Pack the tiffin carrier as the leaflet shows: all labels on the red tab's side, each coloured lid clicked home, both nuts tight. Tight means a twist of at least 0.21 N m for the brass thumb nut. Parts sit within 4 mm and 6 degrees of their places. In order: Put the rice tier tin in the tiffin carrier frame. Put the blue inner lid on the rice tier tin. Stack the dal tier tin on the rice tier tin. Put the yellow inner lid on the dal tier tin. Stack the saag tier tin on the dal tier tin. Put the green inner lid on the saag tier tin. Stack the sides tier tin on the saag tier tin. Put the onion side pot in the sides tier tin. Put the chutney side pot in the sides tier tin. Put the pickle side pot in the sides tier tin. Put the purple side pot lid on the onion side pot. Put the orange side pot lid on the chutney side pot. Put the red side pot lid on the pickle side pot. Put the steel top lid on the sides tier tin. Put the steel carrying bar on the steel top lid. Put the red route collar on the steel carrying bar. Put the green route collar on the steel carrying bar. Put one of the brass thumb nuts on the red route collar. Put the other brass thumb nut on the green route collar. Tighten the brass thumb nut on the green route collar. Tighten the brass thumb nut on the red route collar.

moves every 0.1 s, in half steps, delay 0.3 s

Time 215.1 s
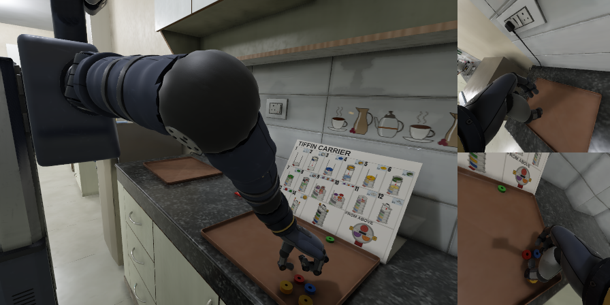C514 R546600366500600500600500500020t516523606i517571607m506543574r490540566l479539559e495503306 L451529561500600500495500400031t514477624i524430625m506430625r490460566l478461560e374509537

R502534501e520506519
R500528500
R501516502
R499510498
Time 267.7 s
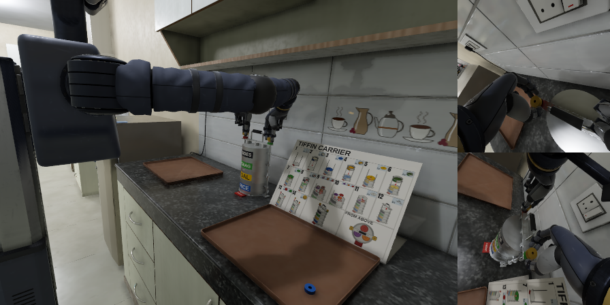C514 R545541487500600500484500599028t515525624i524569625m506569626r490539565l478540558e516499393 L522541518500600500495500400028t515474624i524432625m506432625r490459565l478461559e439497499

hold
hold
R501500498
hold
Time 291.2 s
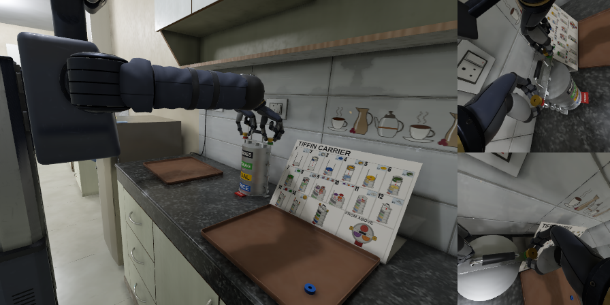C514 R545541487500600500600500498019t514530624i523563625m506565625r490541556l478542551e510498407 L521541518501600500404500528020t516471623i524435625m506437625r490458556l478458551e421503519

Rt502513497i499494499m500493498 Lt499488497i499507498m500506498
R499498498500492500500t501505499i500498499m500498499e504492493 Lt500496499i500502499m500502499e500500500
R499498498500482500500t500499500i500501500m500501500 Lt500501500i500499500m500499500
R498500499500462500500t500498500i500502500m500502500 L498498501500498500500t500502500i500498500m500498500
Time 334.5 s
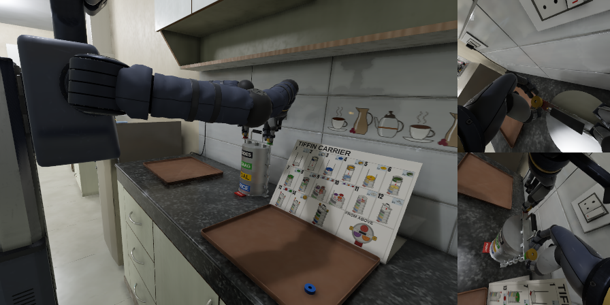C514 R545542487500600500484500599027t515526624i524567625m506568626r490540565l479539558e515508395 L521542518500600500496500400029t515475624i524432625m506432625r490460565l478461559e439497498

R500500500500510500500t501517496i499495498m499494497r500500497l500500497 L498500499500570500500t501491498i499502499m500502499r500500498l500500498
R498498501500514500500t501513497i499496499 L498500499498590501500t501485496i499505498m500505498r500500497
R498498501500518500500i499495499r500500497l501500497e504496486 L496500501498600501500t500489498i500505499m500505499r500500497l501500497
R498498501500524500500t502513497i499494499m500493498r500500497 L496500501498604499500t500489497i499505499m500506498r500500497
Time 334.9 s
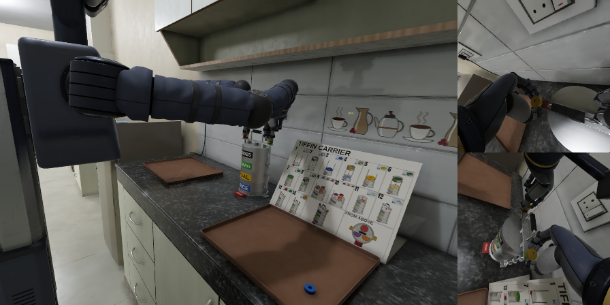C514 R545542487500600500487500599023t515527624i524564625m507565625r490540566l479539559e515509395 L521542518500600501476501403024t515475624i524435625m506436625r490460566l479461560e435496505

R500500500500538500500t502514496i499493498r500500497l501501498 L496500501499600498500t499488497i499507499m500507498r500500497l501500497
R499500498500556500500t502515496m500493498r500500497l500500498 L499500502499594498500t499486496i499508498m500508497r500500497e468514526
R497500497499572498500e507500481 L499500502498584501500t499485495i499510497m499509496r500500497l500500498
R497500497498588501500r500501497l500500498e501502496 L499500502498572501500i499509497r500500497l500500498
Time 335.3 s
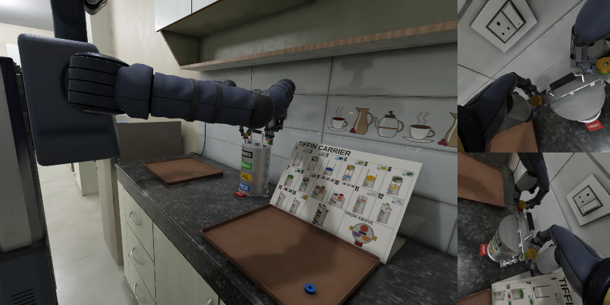C514 R545542487500600500500500600020t515528624i523564625m506563625r490540562l479539555e516508392 L521542518499600500419500441020t516471624i524435625m506436625r490460563l479461557e422498518

R498500499498598501500 L501500502499560498500l500500498
R498500499500604500500t502515496i499491498m500492497l500501499 L499500502499548498500r500499498l500499498
R498500501500604500500r499501499l500501499 L499500502498534501500
R498500501498604501500t503514496 L499500502498520501500
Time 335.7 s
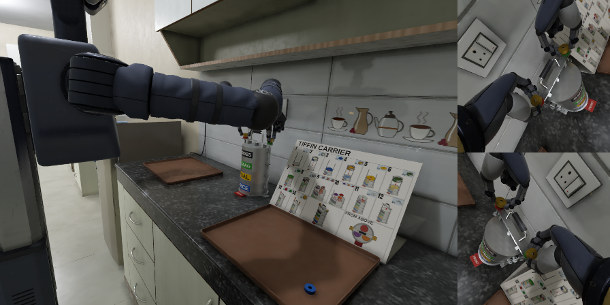C514 R545542487500600500548500588020t514530624i524564625m506564625r491540559l479539553e517509388 L521542518499600500400499499019t517470624i524436625m505436624r490460559l479461554e418501521

R498500501498596501500i498492497r499501499l500501499e466480580 L498500501500510500500t498484495r499499499l500499499
R498500501498578499500t504512497i498494498m500493498r500501499
R498498501498550499500t504511497m500494498 L498500501500502500500
R499498498498524501500r500501499l500501500 Lm501508497r500498499l500499499
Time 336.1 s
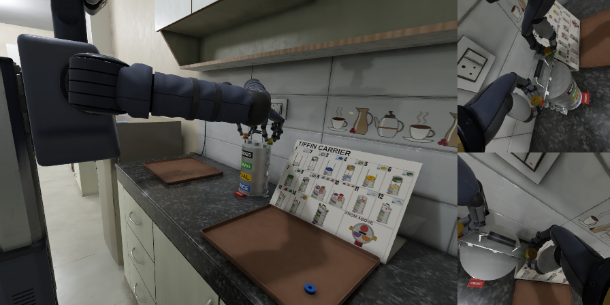C514 R545542487499600501595500531019t513529624i524564625m506564625r490541557l479541552e514507399 L521542518500600500403500526019t517470624i524436625m505437624r491459557l479460552e420503519

hold
hold
Rt504512497
hold
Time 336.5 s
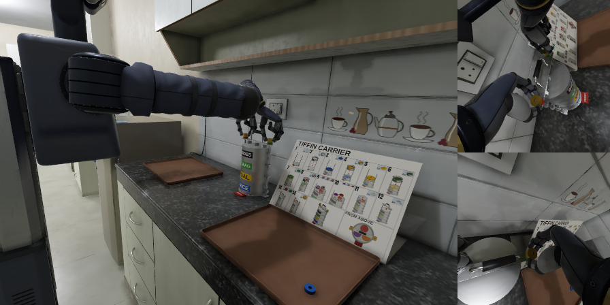C514 R545542487500600500600500492020t513529624i523564625m506564625r490542556l478542551e509505409 L521542518501600500404501528019t516470624i524436625m506436624r490458556l478459551e421503519

R498498501
R496498501
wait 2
R496498501500492500500t502506499i500497499m500497499 Lt499492498i499504499m500504499
R496498501500482500500t500499500i500499500m500499500 Lt500499500i500500501m500501500
R496498499500462500500t500498500i500501500m500501500e521500463 L498500501500498500500t500501500i500498500m500499500
R496498499500440500500t500497500i499502500m500503500 L498500501500496500500t500502500m500498500
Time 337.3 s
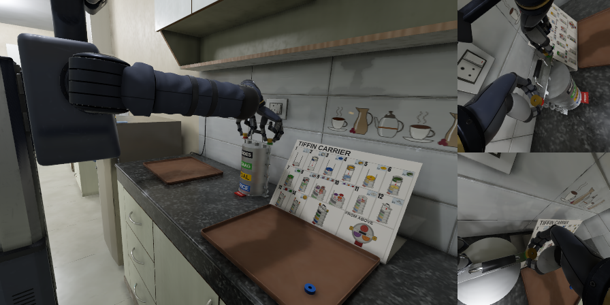C514 R545542487500600500600500492020t514529624i523564625m506563625r490543556l478542551e509504409 L521542518500600500404500528019t516470624i524436625m506436624r490457556l478458551e421503519

R496500499501418502500t500497500i499502500 L500500500500494500500i500499499
R498500499501402502500 L500500500500490500500
R499500498500396500500i500501500m500500499e523510435 L498498501500474500500
R501500498500396500500 L498498501500454500500
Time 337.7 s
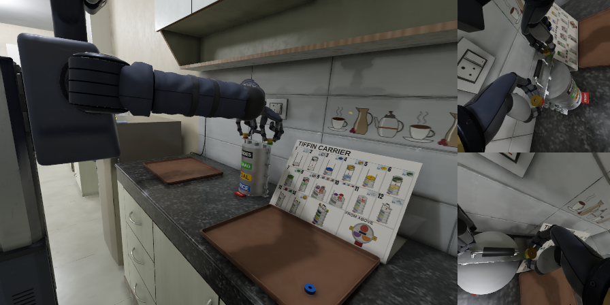C514 R545542487500600500598500519025t514527624i524567626m506566626r490543556l478542551e513505402 L521542518500600500404500527023t516472624i524434625m506434625r490457556l478458551e420503519

R502498499502398501500 L498498501500436500500
R501498502502404501500 L496500499500424500500
R502500501502414501500i500499500r500500501 L498500499500410500500
R502500501502424499500m500501500r500499502l500500503 L502500499500402500500e533490476
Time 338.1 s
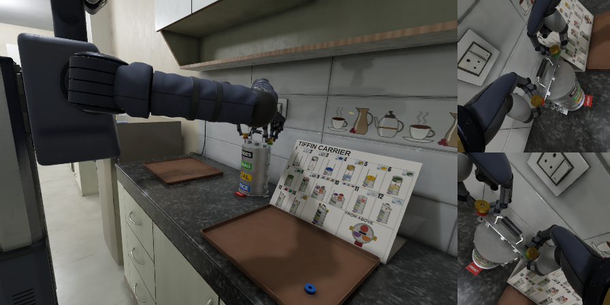C514 R544542486500600499560501580029t514525624i523568626m506568625r490543556l478542551e517507389 L521542519500600500400500507025t516473624i525433625m507433625r490457556l478458551e418502521

R502500499502444499500t501500500i501500500r500498506l501498505 L504500499500414500500
R500500500500464500500r500499504l501497506 L502498499500436500500
R500500500500482500500l500499503 L500498500500464500500
Rr500498503l500500502
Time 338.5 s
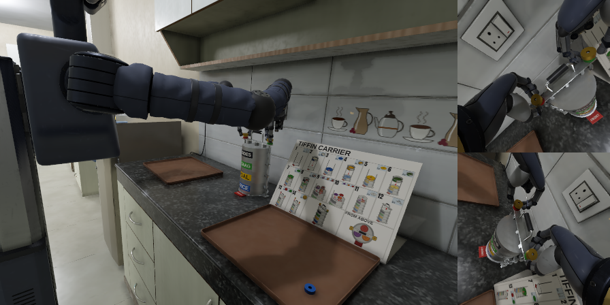C514 R544542487500600500500500600028t514525624i523568626m506568625r490542557l478542552e516509392 L521542518500600500415500447025t516473624i525433625m507433625r490457556l478458551e420498520

Rr500498503l500500502 L498500501500498500500
R498500501r500499503 L500500500t500498499
Rt500504500i500495500m500496500r500501503l501499502 Lt499501500i499502501m500504500r500503510l501503509
R500500500500504500500t500505500i500495500m500495500 L502500499500506500500i499503501
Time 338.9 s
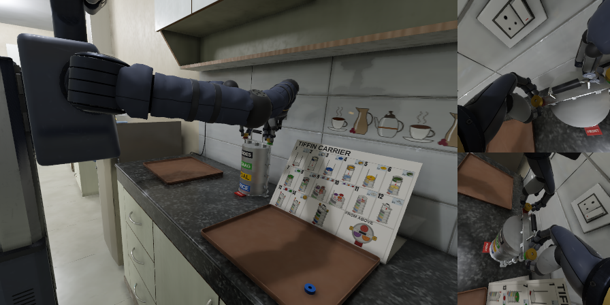C514 R545542487500600500483500599029t515525624i524568626m506569625r490541562l478540557e515508395 L521542518500600500435500424026t516474624i524433625m507433625r490457556l478458551e425498515

R500500500500508500500t500505500 L500500500500514500500i499503500
R500500500500514500500t500503499i499499499m500500499 L498500499500532500500t500496500i500500499m500500499
R500500500500524500500t501510497i499496498m500497498r500500498l500500498 L498500499500550500500t501488497i499504498m500504498r500499498l500499498
R500500500498542501500t502517495i499493498m500493497r500500497e509498473 L498500501498568501500t501481495i499508498m499507497r500500497l501500497
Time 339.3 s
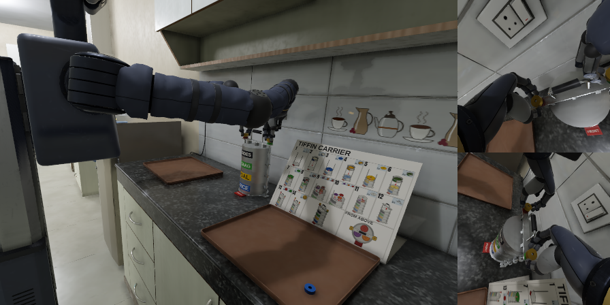C514 R545542487500600500485500599024t515527625i524564626m506566625r490540566l479539559e515509395 L521542518500600500434500425024t515475624i524435625m507436625r490460564l479461557e425498516

R500500500500556500500i499493498r500500497l501500497 L500500500498578501500t501485496r500500497l501500497
R500500500500566500500t503513496i499494498m500495498r500500497 L500500500500578500500t500485496i499510498r500500497l501500498
R500500500500572500500r500500497l501501497 L500500500499574498500t500484495i499511497m500507497r500500497l500500498e495512505
R500500500500578500500t505513496r500500497e502486499 L500500500499564498500r500500497l500500498
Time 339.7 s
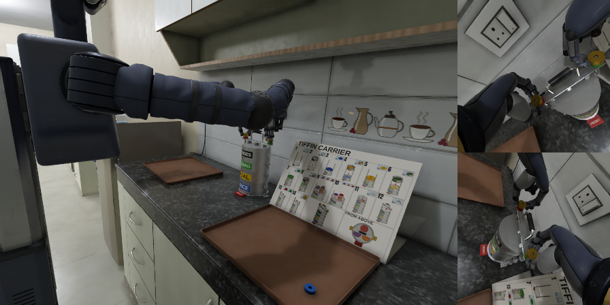C514 R545542487500600500503500600020t513529624i524563625m506565624r490540564l479539558e516509391 L521542518500600500412500452020t516471623i523434625m506437624r490459564l479461558e420500520

R502500499500582500500r500500497l500500498 L500500500500552500500r500500497l500500498
R502500499500574500500m500494498r500501497l500500498 L499500498500544500500t500490498i498507498m500504499l500499498
R502500499500560500500t506515496i498493498m500494498l500500498 L499500498500536500500r500499498l500499498
R502500499500536500500t507517495i498492498m500493498r500501498l500501498 L499500498500522500500t499489497i498508498m500505499r500499498l500499498
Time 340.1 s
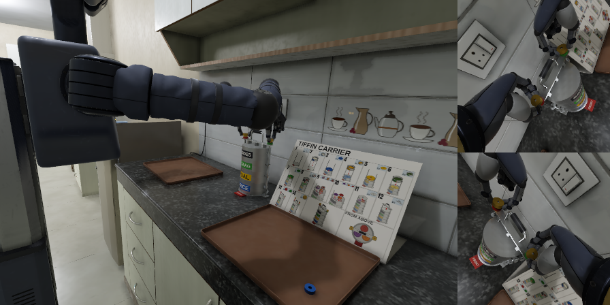C514 R544542487500600500552500585020t512529623i524563625m506565624r490540561l479540555e518508388 L521542518500600500400500503019t516470624i524435625m506438624r490460560l479461555e418503521

Ri498491498 L499500498t499487496i499510497m500506498
Rt507518495r499501499l500501499 Lt499485495m500506497r500499499l500499499
Rt507518495r499501499l500501499 Li499511497m500507497
R500500500t506513496i498494498m500495498r500501499 Lt499489497i499508498m501505498
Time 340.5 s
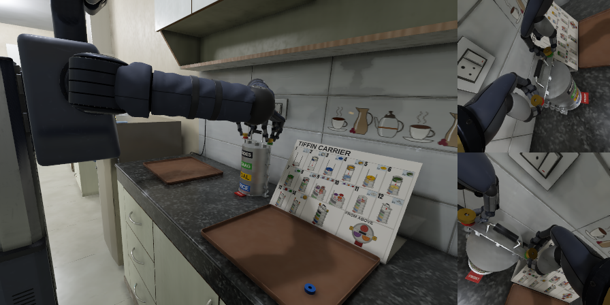C514 R545542487500600500583500556019t512529623i524563625m506564624r490541558l479540552e516506393 L521542518500600499404500528019t517471624i523434625m506438624r490459558l479460552e421504519

R500500500500494500500t502505499i499498499m500498499r501500500 L499500498502494499500t500496499i499502499m500502499
R500500500500482500500t500499500i500501500m500501500l500499501 L499500498502486499500t500501500i500499500m500499500r500501500l500501500
R499500498500462500500t500498500i500502500m500502500r500499501 L499500498500472500500t500502500i500497500m500498500
R499500498500444500500t500498500i500502500m500503500 L500500500500456500500t500502500i500497500m500497500
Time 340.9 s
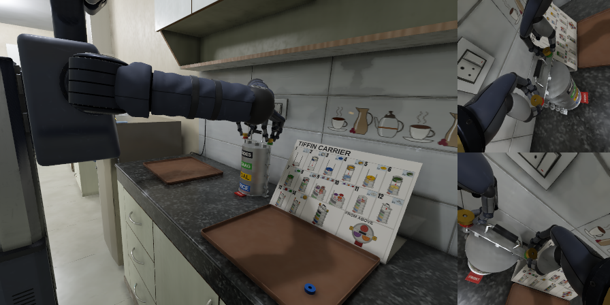C514 R545542487500600500583500556020t513529624i524563625m506564624r490542556l478541551e516506393 L521542518500600499404500528019t517471624i524435625m506438624r490458557l478459551e421504519

R499502498500428500500e507504473 L500500500500444500500
R499500498500420500500i500501500 L500498500500440500500i500499500
R499498498500416500500t501500500i500503500r500500502l501500502 L500498500500436500500
R500500500501416502500t501500500 L500498500500436500500i500501500
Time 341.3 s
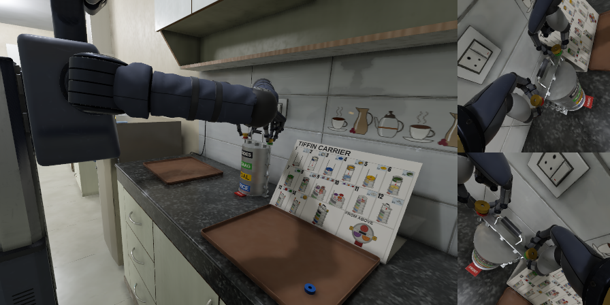C514 R545542487500600500561500579025t513526624i524565625m506567624r490541557l478540552e517507390 L521542518500600500400500503025t516473624i524432625m505435624r491459557l478460551e419503521

R501500502501426502500 L502498499500444500500
R499500502502440499500t501499500r500500502l500500502 L502500499500456500500e518486489
R499498502502464499500m500500501 L500500500500474500500
Rr500500502
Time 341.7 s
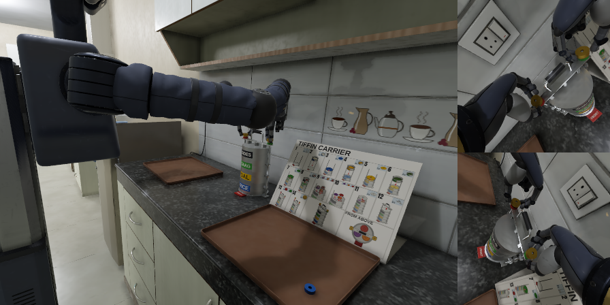C514 R545542487500600500505500600027t513526624i524568625m506568624r490541559l479540554e517508390 L521542518500600500409500459026t516474624i524432625m505434624r491459557l478460551e419500521

Ri499500500r500500502l500500502
Lt501500500
R500500500r500500502
Rr500500502l500500501
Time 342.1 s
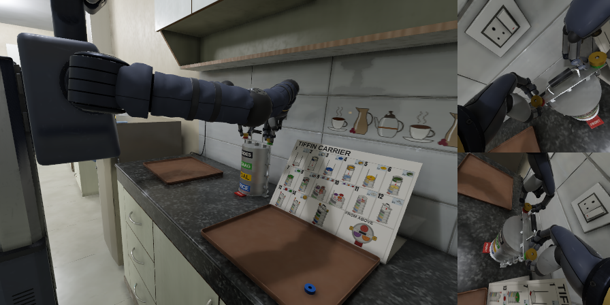C514 R545542487500600500484500599028t514525624i524568625m506568625r491541562l478540556e515508395 L521542518500600500417500445026t516474624i524432625m505434624r491459557l478460551e421498519

R502502499
Rr500500502
Rr500499501l501499501
Rt501500501r500499501l501499502
R500500500m500501500l500499501
Rl500500501
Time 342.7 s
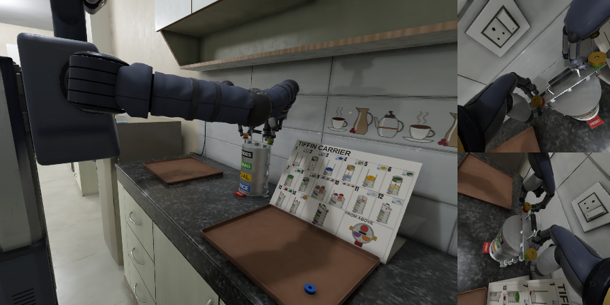C514 R545542487500600500484500599028t514525624i523568625m506568625r491541565l478540558e515508395 L521542518500600500417500445026t517474624i524432625m505434624r491459557l478460551e421498519

Rt500506500i500496500m500495500r499500501 Lt498496500i500505500m501503501r500500509l501501508
R499500498499502498500 L499500498500502500500
R499500498499506498500t500502500m500495500 L499500498500506500500t498501500i500505500m501504500
R500500500500512500500i500496500m500499499 L500500500500510500500t500495499i499503499m500502499
R500500500501520502500t501514496i499495499m500493497r500501499l500500499 L500500500500520500500t501481494i498509497m500508496r499500499l500500499
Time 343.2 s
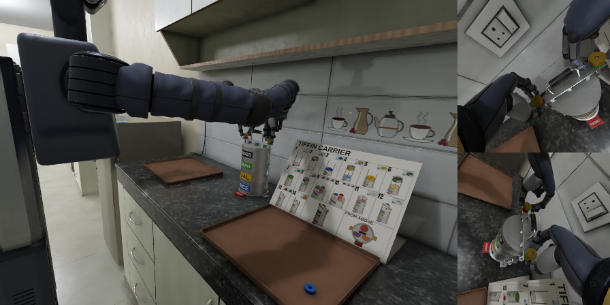C514 R545542487500600500484500599024t515527625i523566625m506566626r490540566l479539559e515508395 L521542518500600500416500445023t516473624i524434625m506436625r491460562l479461556e421498519

R499500498500532500500t503528491i499490497m499488495r500500497l500500497 L498500499500532500500t503470489i498513495m499512494r499500497l500500497
R499500498500540500500t504531488i498489496m499487495l501500497 L499498498500542500500t503470488i498514495m499513494l501500497
R500500500500546500500t505529489i498488496r500500497 L499498498500546500500t502469488i498515495m499514494r500500497
R501500502500542500500m500487495r500500497l501501498 L502498499499542498500t501468487i497517494m500515494r500500497l501499498
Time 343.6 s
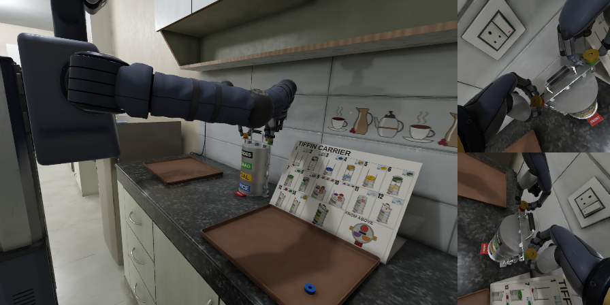C514 R545542487500600500496500600021t514528625i524564625m507564625r490540566l478539559e516508393 L521542518500600500411500455020t516472624i523436625m506437625r490459565l479461558e420499520

R501498502500532500500t508529489i498487495m500486494l501501498 L502498499498532499500l500500498
R501498502500522500500t509527490m499487495r500500497l500500498e502490493 L501498498500520500500t500470487i498517494m501513494r500499497l500500498
Rt511526491i498489496m499488495l500500498 L501500498500510500500t498471488i499516494m501512494l500500498
R500498500t511524492i497491497m499489496r500501497l500500498 Lt497473489i499515495m500511495r500499497l500499498
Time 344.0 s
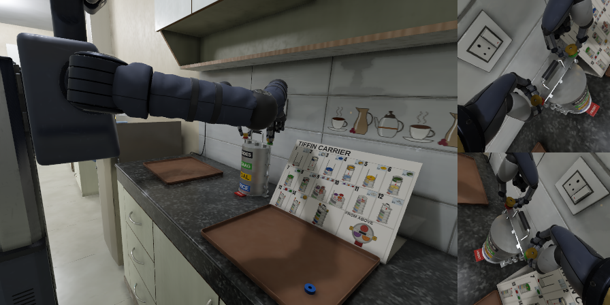C514 R545542487500600500526500597018t510531624i524563625m506563625r490540562l479540556e517508389 L521542518500600500401500484018t518470624i523436625m505439625r490460561l479460555e418501521

Rt512523492m500491496l500501498 Lt497474490i498513496m500510495l500499498
Rt512522493i498492498r500501498l500501498 Lt497475491i497512496r500499498
R498498501500508500500t512521493r500501498 L501500498500508500500t497477491i497511496l500499499e500494500
R498498501500524500500t512520493l500501499 L501500498500524500500t496477492m500509496r500499499l500499499
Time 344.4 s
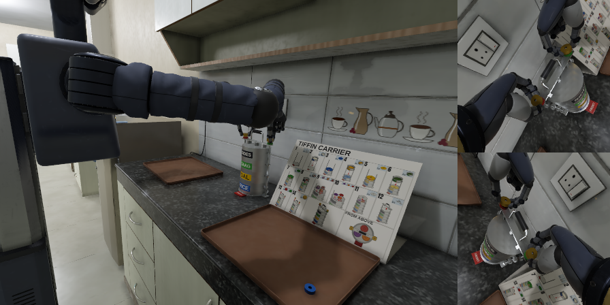C514 R545542487500600500532500595017t510530624i524563625m506563625r490540559l478540553e518507388 L521542518500600500400500490018t519470624i525437625m505439625r490459558l478460553e418502521

R498500501500536500500t512520494m499492497r500501499 L499500498500536500500r500499499
R498500501500544500500r500502499 L499498498500544500500t497475491m500510496
R496498501500542500500 L499500498500540500500t496474490i499512496
R497498503500532500500 L499500498500530500500m501511495
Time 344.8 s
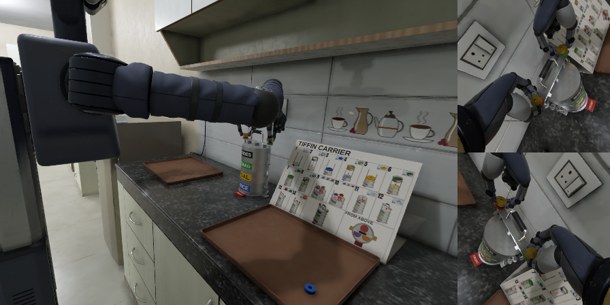C514 R545542487500600500542500591018t512530624i524563625m506563625r490541557l478542551e518507387 L522542518500600500400500501018t518471624i523437625m505438625r490458556l478458551e418502521

R499498502500520500500 L499500498500520500500t496473490
Rt513520494
Ri497491497
Rt513519494
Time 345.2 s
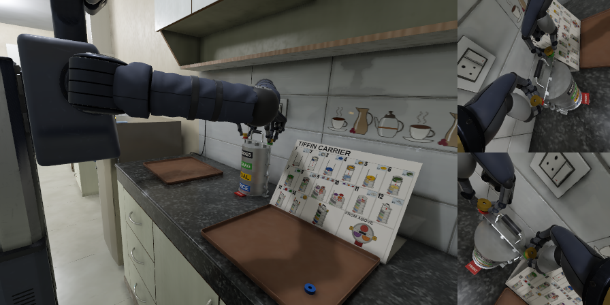C514 R545542486500600500564500577018t512530624i524563625m506562625r490543556l478542551e518506388 L522542518500600500403500526018t518471624i524437625m506438625r490457556l478458551e420504519

Rt512519494 Lt495474490
R497500503500498500500t506510498i499495499m500497499 L500500500500498500500t497487496i499505499m500506498
R497500503500494500500t499500500i501500500m500501500 L500500500500494500500t501500500i500500501m500501500
R497500503500490500500t500499500i501501500m500502500 L500500500500490500500t500501500i500498500m500498500
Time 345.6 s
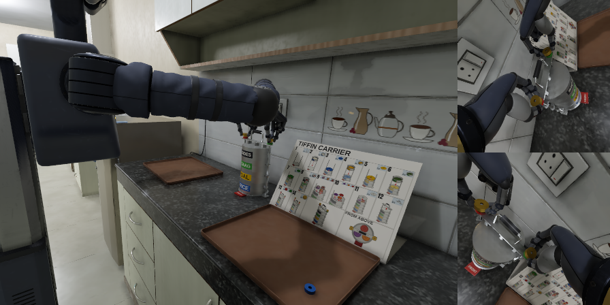C514 R545542486500600500565500576018t512530624i523564625m506562625r490543556l478542551e517506389 L522542518500600500404500528018t518471624i524438625m506438625r490457556l478458551e421504519

R496500501500482500500t501498500i500503500m500503500 L498500501501482502500t500502500i500497500m500497500
R496500501500468500500t502497500i500504500m500504500 L498500501501468502500t499502500i500496500m500496500
R498500499498450501500t501497500 L498500501500450500500
R501500498500436500500i500501500m500502500 L498500501502436499500i500499500m500498500r500501501l500501501e487476512
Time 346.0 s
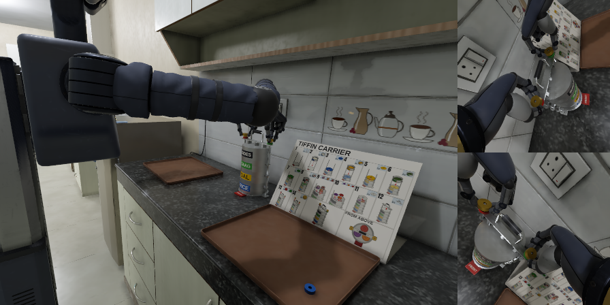C514 R545542487500600500560500580022t510528625i524565625m506564625r490543556l478542551e518506389 L522542518500600499403500523022t519473624i524436625m506436625r490457556l478458551e421504519

R501500498500426500500t501498500r500499502l500499501e497500511 L498498499502426499500t498500500i500499500r500503503
R502498499500426500500t502500500r500498506l501498505 L500498500500426500500m500499500r500502506l501502505
R501496502502434499500t502500500m501501500l500499503 L502498499499434498500t498500500m500499500l500500504
R498502501502452499500t502501500r500499503l501498503 L500502500500452500500r500500503l501501503
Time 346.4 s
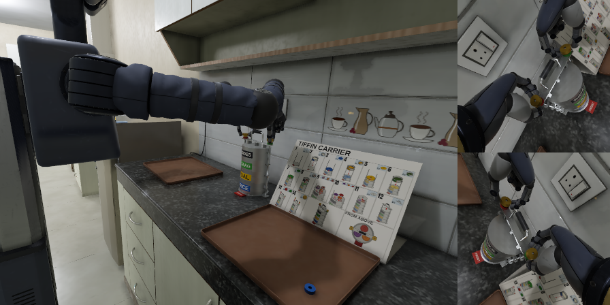C514 R545542487500600500525500597028t512525625i524568625m506567625r490543556l478542551e518508388 L521542518500600500401500484027t518475624i524433625m506433625r490458557l478459551e418501521

Rr500500502l501498503 L500500500500478500500t499500500r500500502l500500502
R500498500500494500500r500500503 L501498502500494500500r500500502
Rl500500502 Lr500500502l500500502
Rr500500502l500500501 Lr500500502
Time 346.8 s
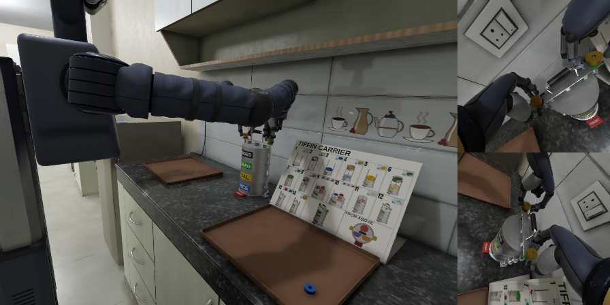C514 R545542487500600500484500599028t514525625i524568625m506568625r490541561l478539556e516507394 L522542518500600500416500445028t516475624i524432625m506432625r490460562l478460556e420497519

Rr500500502l500500501 Lr500500502l501500502
R500502500500502500500t501506500i500495500m500495500r500499502l500500502 Lt499495500i499505500m500505500r500500502l501501502
R500500500500504500500 L499502498500504500500
R500500500498506501500t500501500i500494500m500495500l500501501 L499500498500508500500t500499500i500505500m500505500
R500500500500510500500t501507498i499497499m500498499 L500500500500510500500t501493498i500503499m500502499
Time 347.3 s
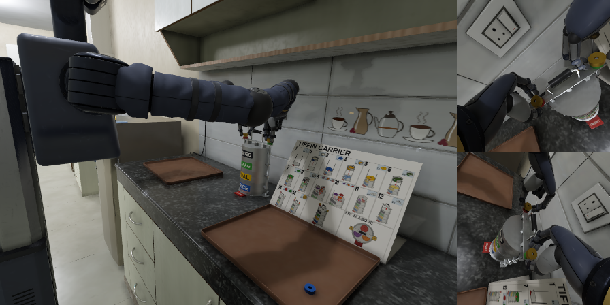C514 R545542487500600500483500599028t514525625i524568625m507568625r490541565l479538558e515507395 L522542518500600500417500445028t516475624i524432625m506432625r490460565l478460558e421497519

R500500500500520500500t502520494i498491497m499492496r500500498l501501498 L501502502500518500500t502480494i499509497m499508496r500500498l500499498
R500500500500532500500t504532488i498487495m499487494r500500497l501500497 L498500501500532500500t503468488i498514495m499513494r500500497l501500497
R500500500500540500500t504533487i498486495m499486494l501500497 L498500501500540500500t503465485i497516494m499514493l501500497
R501500502500546500500t505529488r500500497l500500497 L500500500498546501500i497517493m500515493r500500497l501500497
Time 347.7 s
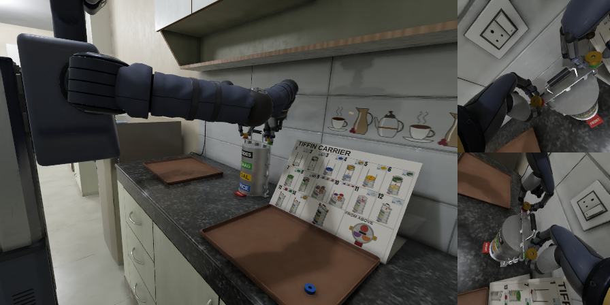C514 R545542487500600500488500599022t514527625i524563626m507564626r490540566l478539560e516507394 L522542518500600500414500449022t515473625i524437626m506436625r490460566l479461560e420497519

R502498501500542500500t506530488r500500497 L502498499498542501500t501467486i497518493m500514494r500500497
R504498501499534498500t508530488m499485494r500500497l500500498 L502500499500534500500t500469487i498519493r500500497l500500498
R504498499499522498500t509529489i498490497m499486494r500500497l501501498 L501500498500522500500t499470488m500512495r500500497l500500498
Rt510527490i498492497l501501498 Lt498472489i498518494m500509496l500500498
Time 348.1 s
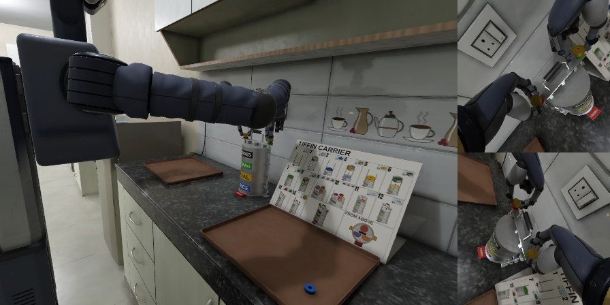C514 R544542487500600500515500599018t512530624i524561625m506564625r490540563l479539556e517508389 L521542518500600500404500474018t517470624i523436625m506438624r490460563l479461556e418499521

R506498498500504500500t510525491i498493498m500487495r500501497l500501498 Lt497473489i498517494m500508496r500499497l500499498
Rt510524492i499494498m500488495l500500498 Lt497475491i498516495m500507497
Rt510523493l500501498 Lt496476491l500499499
R504498499500508500500t510522493i499494498m498489496r499501499l500501499 L501500496500510500500t496477492i498515495m500506497r499499499l500499499
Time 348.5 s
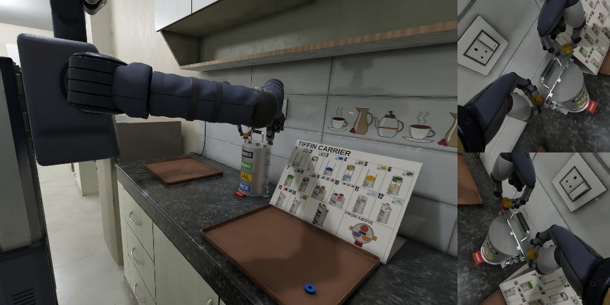C514 R544542487500600500531500595018t510530624i524560625m506565625r491540559l479540554e518507388 L521542519500600500401500490017t518470624i524436625m506440624r491460559l479461553e418501521

R504498499500524500500t510521494i498495498e501490498 L501500496500524500500t495478492
R504500499500538500500t509520494r499501499 L501500496500536500500r499499499l500499499
R504500499500544500500r500502499l500500499 L501500496500544500500t495479493m500505498r500499499
R503500497500542500500t508521493 L501500496500542500500t495478492m500506498
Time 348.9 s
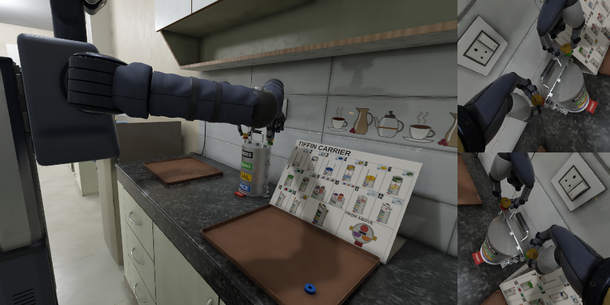C514 R544542487500600500534500594018t512529624i524560625m507565625r490541557l479541551e518507388 L521542519500600500400500492018t518470624i524435626m506440624r490459557l479459552e418501521

R505498496499532498500 L500500494500532500500t495477492i498516495r500499499
R505498496499520498500t508523492i499494498m500488495 L500500494500520500500
R503498497t508524492i499493498m500487495
R503498497500504500500
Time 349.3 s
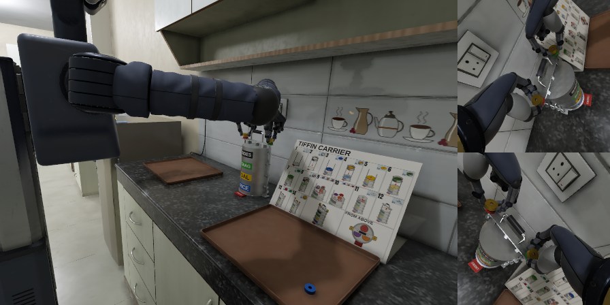C514 R544542487500600500558500581018t514529624i523560625m506565625r490543556l478542551e518506388 L522542519500600500402500519018t518470624i524435626m506440624r490458556l478458551e420503520

Rm499487494 Lt494478492m500505498
hold
R503500497500498500500t504512497i499497499m500493498 Lt496489497i498508498m500502499
R503500497500496500500t500499500i499500500m501500500 L499500496501496502500t501500500i500499500m501500500
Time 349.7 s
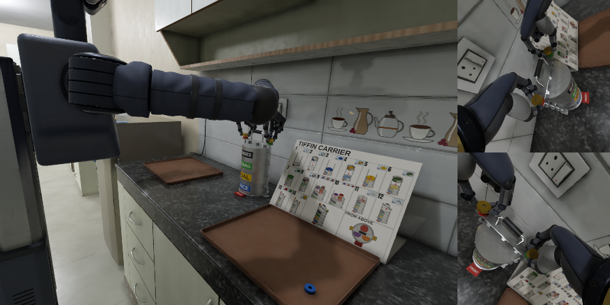C514 R544542487500600500565500576018t514530624i524560625m506565625r490543556l478542551e518505389 L522542519501600500404501527017t517470624i525435626m506440624r490457556l478458551e421504519

R503500497498490501500t500498500i500502500m500501500 L501500496501490502500t500501500i500498500m500499500
R503500497498482501500t501498500i500503500m500503500 L499500496500482500500t500503500i500498500m500497500
R501500498500468500500t501497500i500504500m500504500 L499500496500468500500t499503500i500497500m500496500e483488513
R501500496500452500500i500503500 L497500497501450502500
R499500496500436500500t500498500m500501500 L499498498501436502500m500498500
